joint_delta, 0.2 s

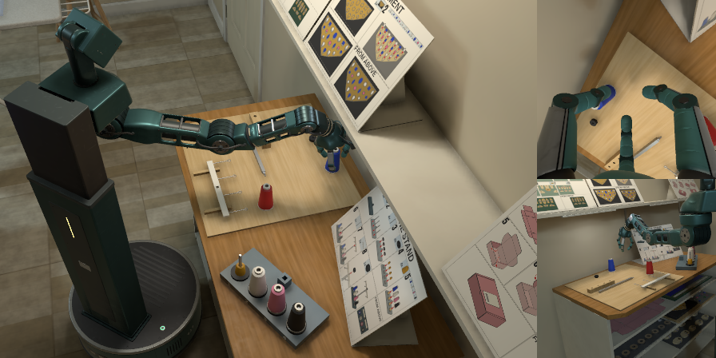R joints 65 75 42 21 -68 158, 422 -612 166, 19 -15 -97, -73 64 -24, 54, tips 0 -35 153, 31 18 153, -30 17 152. Torso joints 500. Base. Camera -818 -963 1440, 61 29 -74, 46 -89 4

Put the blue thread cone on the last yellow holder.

R442493492449560548501t500501500i500500500m500500500 B500500500
